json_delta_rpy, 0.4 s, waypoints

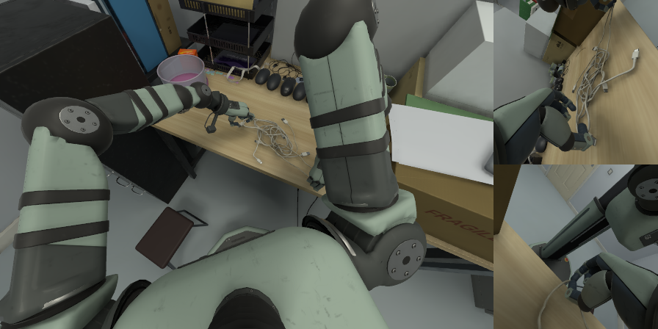R 231 -297 785, -1 1 -100, -70 72 1, 0, tips 14 33 91, 16 43 92, 6 38 53, -8 36 47. L 531 -152 806, 14 -18 -97, 14 98 -16, 16, tips 14 -19 90, 14 -60 91, 5 -36 62, -8 -34 55. Camera 115 -23 1282, 45 -16 -88, -33 -94 0

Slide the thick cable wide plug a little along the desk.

{"right": {"position": {"x": 0.1, "y": 0.0, "z": -0.1}, "thumb": {"thumb_x": 2.7, "thumb_y": 17.6, "thumb_z": -11.6}, "index": {"index_x": 3.9, "index_y": -15.3, "index_z": -12.4}, "middle": {"middle_x": 0.0, "middle_y": -0.5, "middle_z": 0.4}, "ring": {"ring_x": 0.0, "ring_y": -0.7, "ring_z": 0.6}}, "left": {"position": {"x": -35.5, "y": -21.1, "z": -4.2}, "rotation": {"roll": -2.7, "pitch": 10.5, "yaw": 22.1}, "thumb": {"thumb_x": -0.1, "thumb_y": 0.1, "thumb_z": 0.0}, "index": {"index_x": 0.0, "index_y": -0.2, "index_z": 0.1}, "middle": {"middle_x": 0.0, "middle_y": 0.1, "middle_z": -0.6}, "ring": {"ring_x": 0.0, "ring_y": -0.1, "ring_z": -0.3}}}
